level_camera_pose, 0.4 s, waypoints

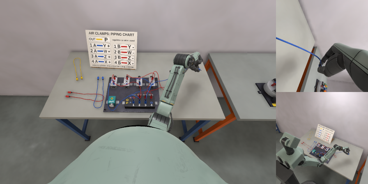R 399 599 595, 70 71 -7, 21 -11 97, 0, tips 19 44 149, 21 71 151, 8 54 76, -13 52 68. Base. Head 0 56. Camera 811, 0 83 56, 100 0 0
R600650399570571493521489597000t500500500i500500500m500500500r500500500 B500500500 E500500

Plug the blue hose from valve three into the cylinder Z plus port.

R589643402554583487542488590000t503513495i502486495r500499500
